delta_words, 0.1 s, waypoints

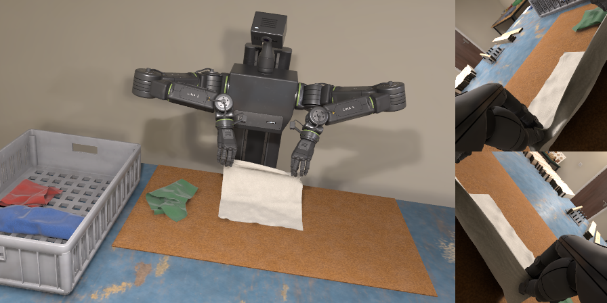R 75 689 1417, 0 100 -3, 23 -3 -97, 0, tips 13 35 105, 19 43 106, 4 40 106, -10 38 102, -23 40 92. L 299 689 1391, -2 100 -3, 45 3 89, 0, tips 14 -36 105, 18 -43 106, 7 -42 107, -11 -38 102, -23 -40 92. Base. Camera 807, 4 41 91, 99 -10 0

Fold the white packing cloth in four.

R down 10 near 40 tipaway 6 cw 2 tipleft 1t503524489i497485493m500491495r500500500l499500500 L near 40 tipaway 5 ccw 2 tipright 3t502478489i498514494m497510495r500500500l500499500 B500499500
